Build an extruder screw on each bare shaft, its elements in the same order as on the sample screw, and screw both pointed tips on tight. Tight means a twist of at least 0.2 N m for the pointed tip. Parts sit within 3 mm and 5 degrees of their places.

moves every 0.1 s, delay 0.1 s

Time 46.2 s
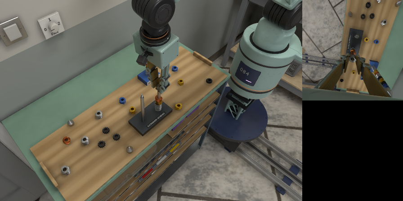C554 R509671389508599508428500569028e581516436

R500524500
R500515500500499500513
R500507500
hold
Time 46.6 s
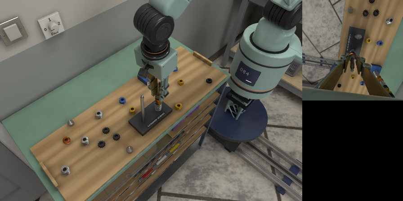C554 R509682389507599508426500568028e576520433

hold
hold
R500500500
hold
hold
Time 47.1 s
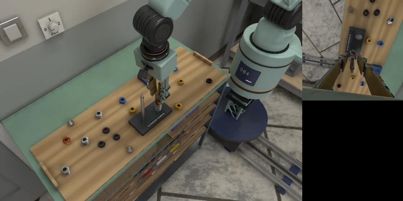C554 R509682389507599508426500567041e576520433

R498489497
R495477494
R492462491
R488454488
